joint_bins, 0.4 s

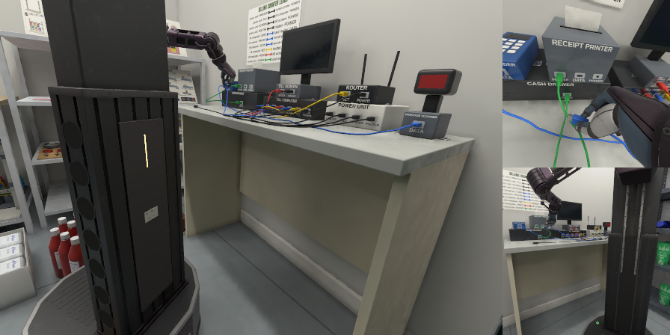R joints 45 45 137 102 -29 -63 -9, -53 -616 962, 35 -29 -89, -85 -51 -16, 0, tips 14 31 105, 15 49 106, 6 37 53, -9 36 47, -19 35 43. Torso joints 814. Base. Camera -623 416 939, 36 -88 -31, -92 -39 6

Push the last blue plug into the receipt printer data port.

75 125 160 89 132 127 165 0 128 128 128 128 128 128 128 128 128 128 128 128 128 128 128 128 128 128 128
